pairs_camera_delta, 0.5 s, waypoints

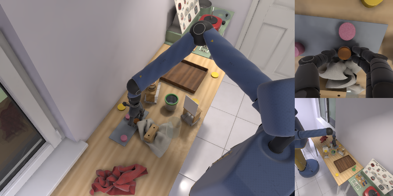R -74 148 1485, 0 61 79, 48 -69 54, 47, tips 0 -36 176, 15 34 178, -15 34 178. Base. Camera 1294, 0 -61 -79

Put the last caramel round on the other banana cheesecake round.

position x=+0 y=+0 z=+0 rotation rx=-0.1 ry=+0.0 rz=+0.1 grip=-18 thumb thumb_x=+0 thumb_y=+12 thumb_z=-2 index index_x=+0 index_y=-10 index_z=-2 middle middle_x=+0 middle_y=-11 middle_z=-2 | base forward=+0 left=+0 turn_left=+0.0
